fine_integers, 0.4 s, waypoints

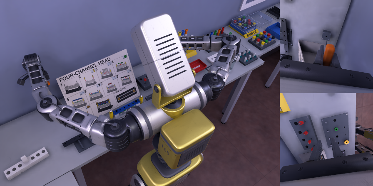R 408 -288 173, 0 0 -100, -100 -3 0, 27. L 593 353 201, 0 0 -100, 100 3 0, 15. Base. Camera -383 428 1216, 54 -37 -76, -53 -84 3
40760,-28847,17283,-22577,21845,31,2731,59331,35260,20108,21866,22522,-7,1505,0,0,0

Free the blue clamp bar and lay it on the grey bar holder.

40765,-28844,17289,-22575,21851,55,2731,59133,35172,21824,21904,22491,-8,20,8,0,0
